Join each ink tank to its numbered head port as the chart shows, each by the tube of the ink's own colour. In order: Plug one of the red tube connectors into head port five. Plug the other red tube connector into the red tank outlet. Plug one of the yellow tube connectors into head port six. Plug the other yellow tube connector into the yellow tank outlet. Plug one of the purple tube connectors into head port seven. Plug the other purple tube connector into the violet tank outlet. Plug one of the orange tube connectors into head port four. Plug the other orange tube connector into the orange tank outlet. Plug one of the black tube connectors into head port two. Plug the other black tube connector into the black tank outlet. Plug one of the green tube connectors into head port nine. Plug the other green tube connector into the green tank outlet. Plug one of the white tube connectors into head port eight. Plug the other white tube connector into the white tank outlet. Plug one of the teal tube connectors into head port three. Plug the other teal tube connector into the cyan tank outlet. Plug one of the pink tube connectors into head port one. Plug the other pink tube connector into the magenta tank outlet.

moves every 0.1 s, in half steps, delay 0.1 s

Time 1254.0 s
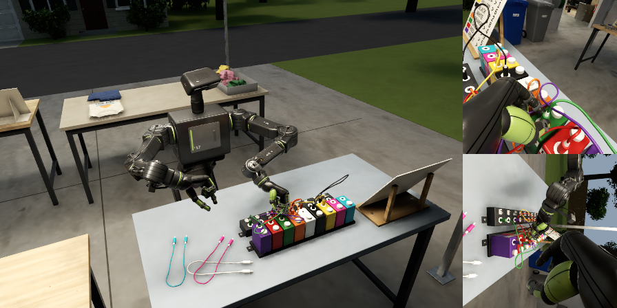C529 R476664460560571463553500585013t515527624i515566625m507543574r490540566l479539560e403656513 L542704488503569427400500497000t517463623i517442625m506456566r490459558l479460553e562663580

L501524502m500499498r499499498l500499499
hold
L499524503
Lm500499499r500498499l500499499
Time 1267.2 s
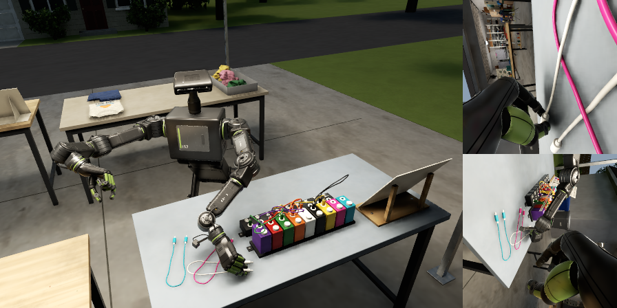C529 R378665477525571434593500536013t515527624i515566625m507543574r490540566l479539560e345658562 L503729443576565498503500600002t515466624i516442626m506455565r490459558l478459552e511668526

R444504577499536498500 L491424510502498510500
R444506577500536500500 L486412514501496519500
R445506574500536500500 L481402518499496526500
R446506572500536500500 L478398521501494530500r500499499
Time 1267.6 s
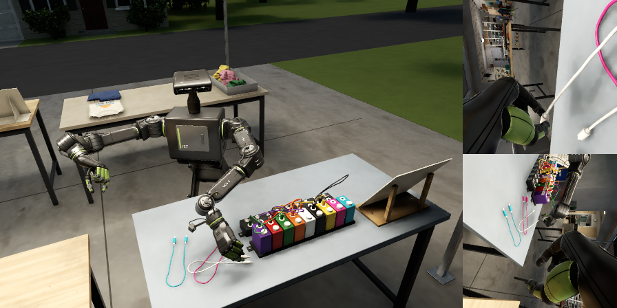C529 R365667493506570429600500509013t515527624i515566625m507543574r490540566l479539560e327664583 L500712446569573499501500600002t515466624i516442626m506455564r490458558l478459552e516659527

R444506572500536500500 L478398521501494530500t502491498i502509497e518450513
R442506573500536500500e469496599 L478398521501494530500t502489497i502511496m500500499r500499499e515450516
R444504572500536500500 L477400524499494530500t502491498i502509497r500499499l500500499
R446502572500536500500 L479398523499494530500t501493498i501507498
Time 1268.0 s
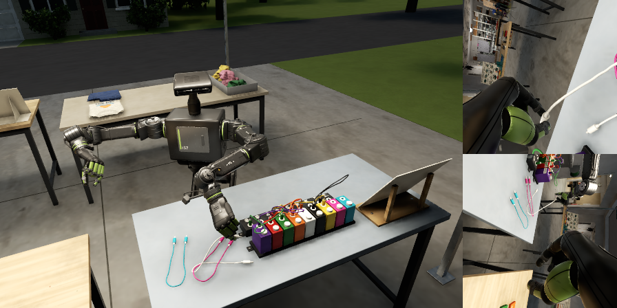C529 R351669508487570430598500481013t515527624i515566625m507543574r490540566l479539560e318665605 L494690450551586501497500600001t515465624i516443626m506455564r490457557l478459552e522648530

R445506570502536499500 L480404520499494530500t501494498
R443506571500536500500 L480402520499494530500l501500501
R443506571500536500500 L479400523499494530500m500500501r500500501e499458513
R443504571500536500500 L479400523499494530500e495458515
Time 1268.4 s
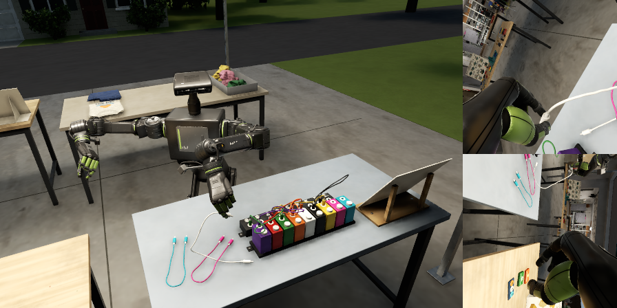C529 R338670524468570436589499455013t515527624i515566625m507543574r490540566l479539560e316663627 L488669454530596502492500600002t515466624i516443626m506455563r490457556l478459551e524640533

R443504571501538502500 L479400523498494529500e490462514
R443506571503538501500 L479402523496496529500e490464512
R444506568500536500500 L478402521496496529500e486464514
R444506568500536500500 L481404522497494531500e484464515
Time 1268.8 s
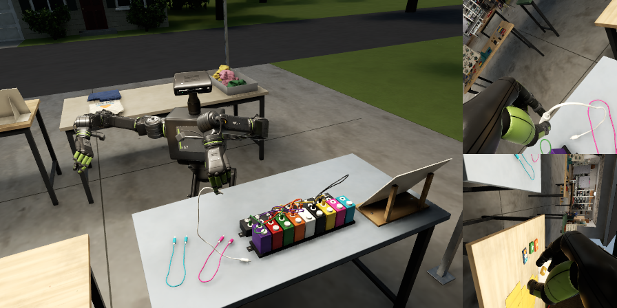C529 R324672540452571448573500432013t515527624i515566625m507543574r490540566l479539560e319660647 L482648459508600501488500599002t515466624i516443626m506455564r490457557l479459552e523631536

R443504569500538500500 L479402523497494531500
R443504569501538502500 L479404523496494529500
R443506569501536502500e533492554 L481404522494494528500
R447504563500534500500e530496544 L482414522495496526500
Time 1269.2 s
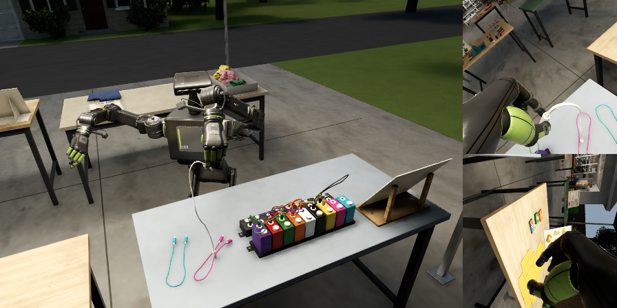C529 R311674555439570464551500414013t515527624i515566625m507543574r490540566l479539560e326657663 L476627463485599498483500599002t515466624i516443626m506455564r490457557l479459552e518623539

R456502553500528500500e524498536 L486428518496496523500
R476500533503516501500 L493458509
hold
R504498499500502500500 L504500499
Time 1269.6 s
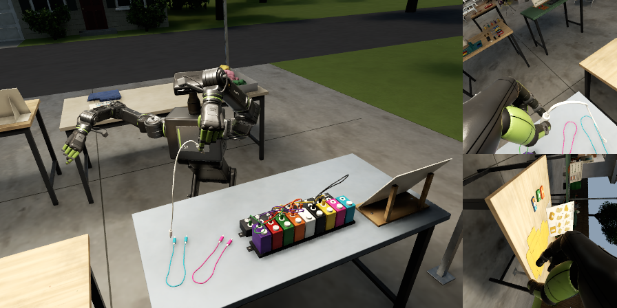C529 R302675565434571475536500407013t515527624i515566625m507543574r490540566l479539560e332656670 L472614466473596495481500598002t515466624i516443626m506455564r490457557l479459552e514617542

hold
hold
hold
R501498502
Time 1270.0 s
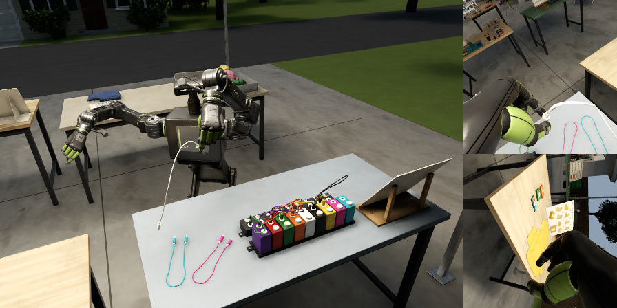C529 R303675565434571475535499406013t515527624i515566625m507543574r490540566l479539560e332656670 L472615466473596495481500598002t515466624i516443626m506455564r490457557l479459552e514617542

hold
hold
hold
hold
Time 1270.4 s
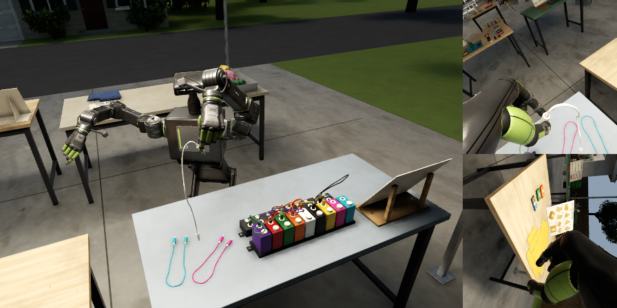C529 R303675565434571475535499406013t515527624i515566625m507543574r490540566l479539560e332656670 L472614466473596495481500598002t515466624i516443626m506455564r490457557l479459552e514617542

hold
hold
hold
hold
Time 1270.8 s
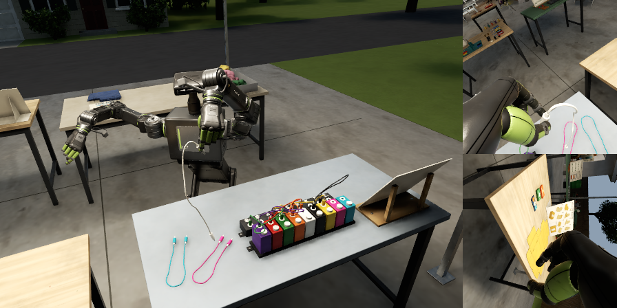C529 R303675565434571475535499406013t515527624i515566625m507543574r490540566l479539560e332656670 L472614466473596495481500598002t515466624i516443626m506455564r490457557l479459552e514617542

hold
hold
hold
hold
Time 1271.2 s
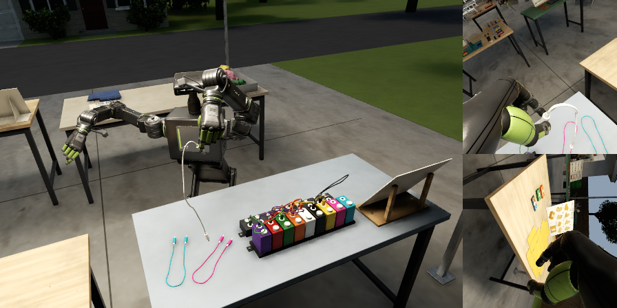C529 R303675565434571475535499406013t515527624i515566625m507543574r490540566l479539560e332656670 L472615466473596495481500598002t515466624i516443626m506455564r490457557l479459552e514617542

hold
hold
hold
hold
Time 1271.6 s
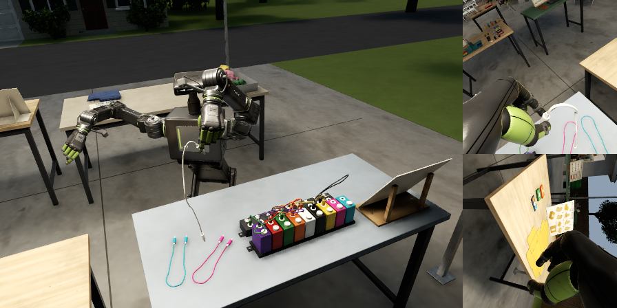C529 R303675565434571475535499406013t515527624i515566625m507543574r490540566l479539560e332656670 L472615466473596495481500598002t515466624i516443626m506455564r490457557l479459552e514617542

hold
hold
hold
hold
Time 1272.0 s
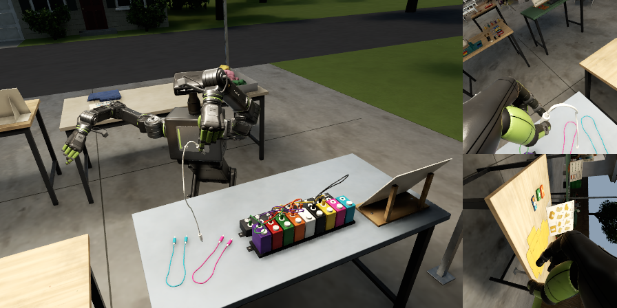C529 R303675565434571475535499406013t515527624i515566625m507543574r490540566l479539560e332656670 L472615466473596495481500598002t515466624i516443626m506455564r490457557l479459552e514617542

hold
hold
Lt502493498i500506498
hold
